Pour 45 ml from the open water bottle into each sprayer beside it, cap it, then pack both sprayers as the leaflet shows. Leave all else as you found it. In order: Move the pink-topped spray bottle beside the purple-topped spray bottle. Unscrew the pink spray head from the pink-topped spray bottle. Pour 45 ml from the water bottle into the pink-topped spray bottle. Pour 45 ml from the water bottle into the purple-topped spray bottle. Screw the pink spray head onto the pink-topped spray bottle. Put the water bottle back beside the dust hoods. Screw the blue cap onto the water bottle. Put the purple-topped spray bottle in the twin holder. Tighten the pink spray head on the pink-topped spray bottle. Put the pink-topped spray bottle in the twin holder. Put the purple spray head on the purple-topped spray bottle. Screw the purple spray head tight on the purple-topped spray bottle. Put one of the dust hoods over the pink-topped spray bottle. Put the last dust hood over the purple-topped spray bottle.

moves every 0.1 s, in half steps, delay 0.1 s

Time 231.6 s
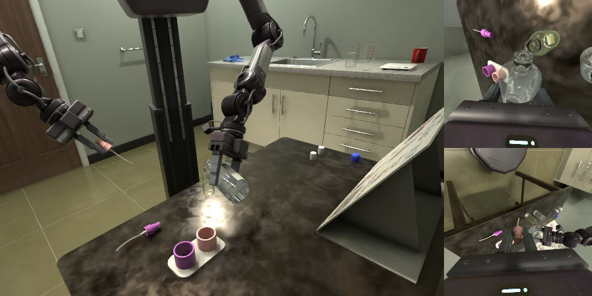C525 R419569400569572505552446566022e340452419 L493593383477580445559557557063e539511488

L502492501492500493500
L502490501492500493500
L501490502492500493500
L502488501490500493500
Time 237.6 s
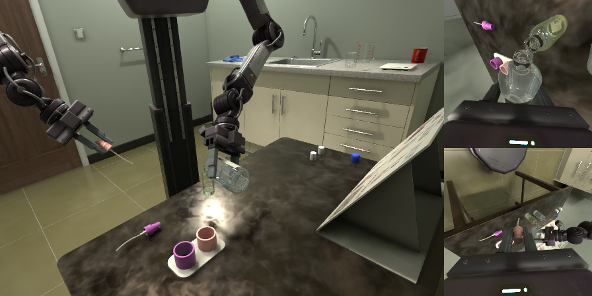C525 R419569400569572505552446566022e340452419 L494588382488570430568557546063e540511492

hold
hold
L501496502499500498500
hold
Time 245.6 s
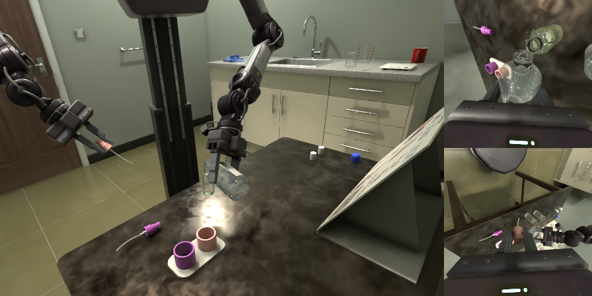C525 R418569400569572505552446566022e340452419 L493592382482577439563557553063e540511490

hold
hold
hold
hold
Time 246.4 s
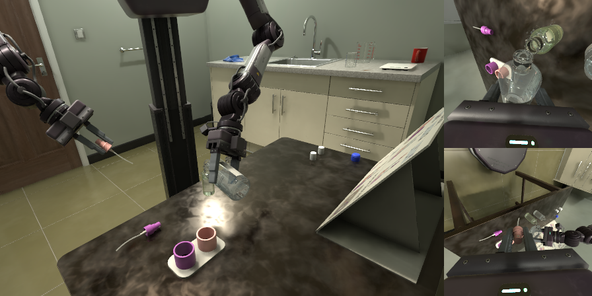C525 R419569400569572505552446566022e340452419 L493592382482577439563557553063e540511490

L501498502503500503500
L501498502507500506500
L501498502514500510500
L499500504521500515500
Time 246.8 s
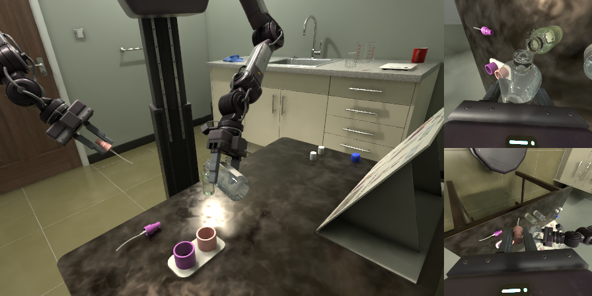C525 R418569400569572505552446566022e340452419 L493592382479579442561556556063e540511488

L499502504527500521500
L503500505529500523500
L504496507529498523500
L510492509529496523500
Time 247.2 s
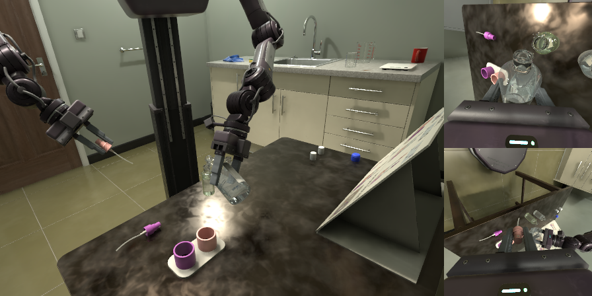C525 R418569400569572505552446566022e340452419 L493592383467585459552553567063e538510481

L517486513524492524500
L526478516520488525500
L534472519517484526500
L537470522517482526500
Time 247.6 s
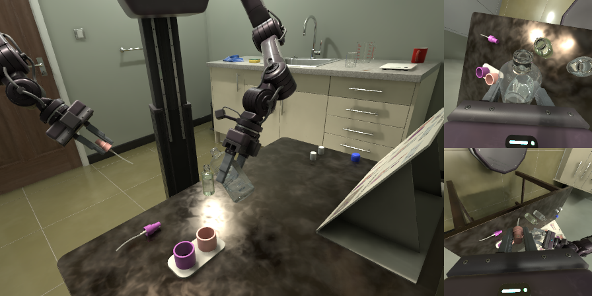C525 R419569400569572505552446566022e340452419 L498589385454584471537548579063e539509478

L537472522515480525500
L538470520515480525500
L538470520515480525500
L540470518515480525500
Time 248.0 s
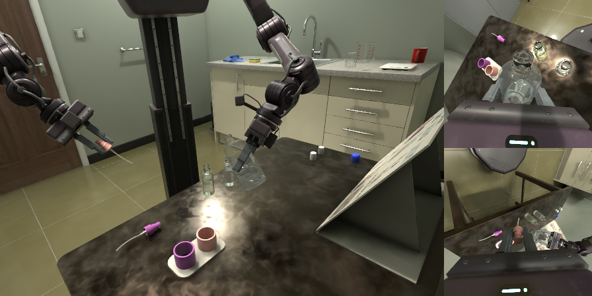C525 R419569400569572505552446566022e340452419 L506583389442577473515543589063e543507480

L538470520515482525500
L538468520515482525500
L540470520515480525500
L538470520515480525500
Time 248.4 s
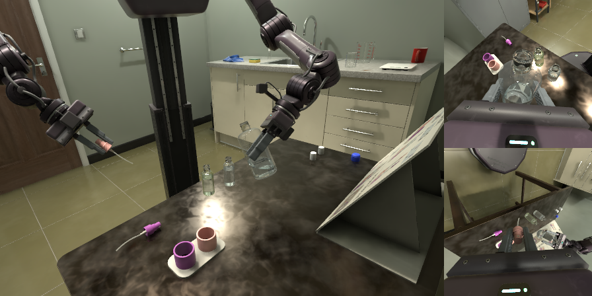C525 R419569400569572505552446566022e340452419 L514576393432568472494532594063e546506481

L539468518515482525500e528482498
L540468518515482525500e534478500
L540468518515480525500e530478503
L538470520515480525500e526480504
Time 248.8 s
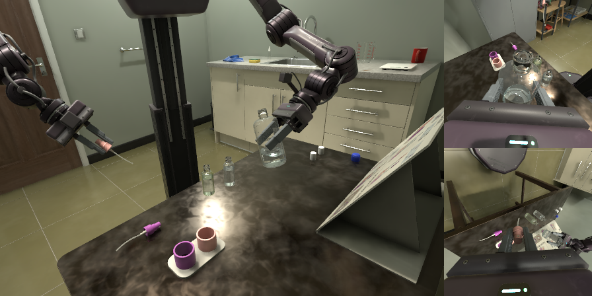C525 R419569400569572505552446566022e340452419 L523570397424557469474518595063e552502482

L535472517514484523500e525482501
L530476513511486518500e523484501
L520482510509490513500e516486501
L512488508504494507500e511490499
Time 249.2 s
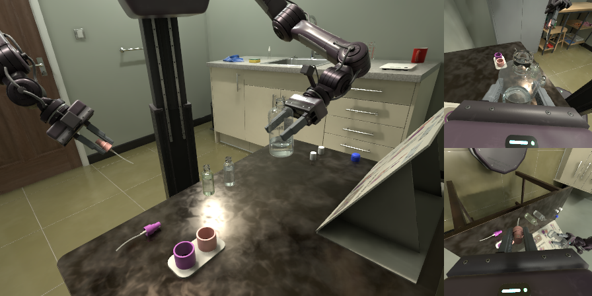C525 R419569400569572505552446566022e340452419 L530564399420548465461503592063e557499484

hold
hold
L499498502500500500500
hold
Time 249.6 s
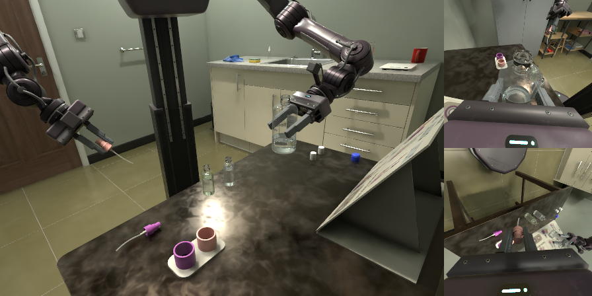C525 R419569400569572505552446566022e340452419 L531564400419547464460501591063e558498484

hold
R501492502
R501486502
R499478502
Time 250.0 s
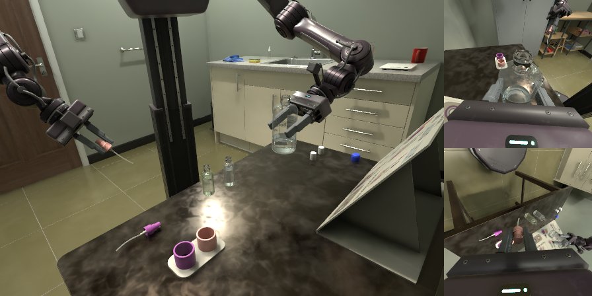C525 R419568400569572505552446566022e339451420 L531564400419547464459501591063e558498484

R499474502
R501478502
R501484502
R499490502
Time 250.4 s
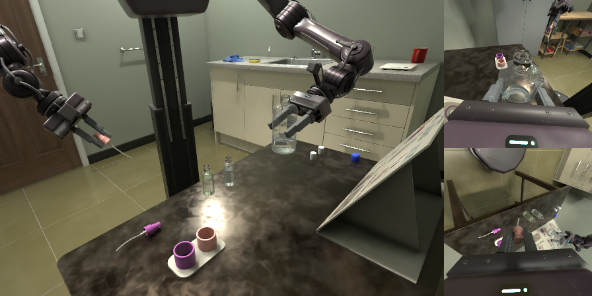C525 R419564400569572505552446566022e339447421 L531564400419547464459501591063e558498484

hold
hold
hold
B500500503
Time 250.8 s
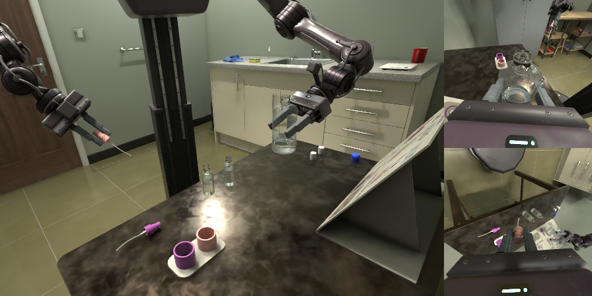C525 R419563400569572505552446566022e338447421 L531564400419547464459501591063e558498484

B500500513
B500500528
B500500542
R503498503 B500500553
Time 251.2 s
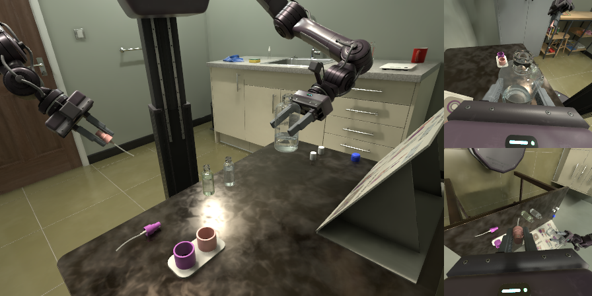C525 R424563398569572509548446569022e344447412 L536563405422547459454501589063e558498492

B500500562
B500500569
B500500572
B500500571
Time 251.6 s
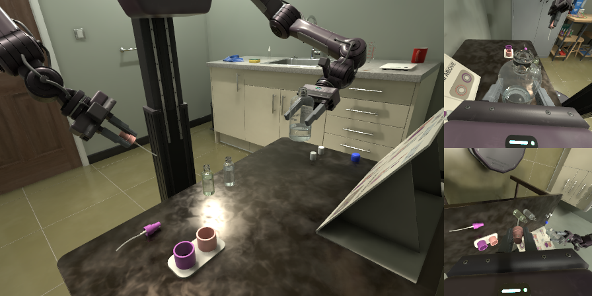C525 R443563395565572522534446577022e363447393 L552564423431547445438501578063e556498514

B499500568
B499500562
B500500553
B500500541
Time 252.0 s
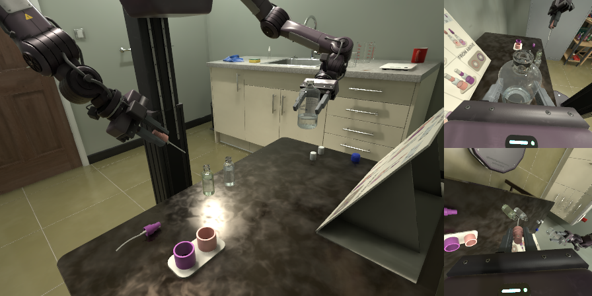C525 R462563396560572535518446582022e383447378 L564564445444547432423501564063e550498534

B500500528
B500500514
hold
hold
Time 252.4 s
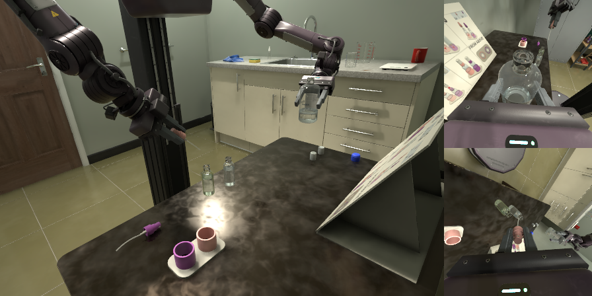C525 R470563397557572539512446583022e390447375 L567564454449547428419501558063e547498540

hold
hold
hold
R507500507496500504500
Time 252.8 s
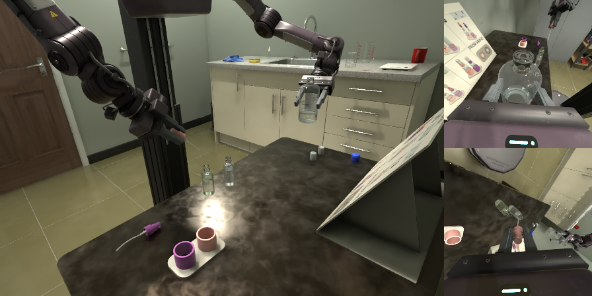C525 R469563397557572539512446583022e390447375 L567564453449547428419501559063e547498539

R517502512493500510500
R532504522488500519500
R544506530482500528500
R556508536476500536500
